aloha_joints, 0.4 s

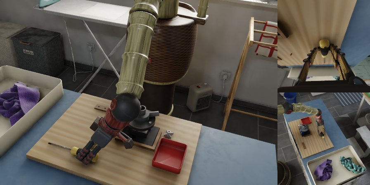R joints -14 67 24 40 -35 60 119, 796 58 50, 4 -49 -87, 99 10 -1, 51. Torso joints 414. Camera 1292 458 759, -74 -33 -59, -44 90 4
[-0.252, 1.162, 0.411, 0.700, -0.602, 1.043, 2.078, 0.39, 0.414]

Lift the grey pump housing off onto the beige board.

[-0.252, 1.150, 0.415, 0.708, -0.603, 1.041, 2.079, 0.39, 0.414]
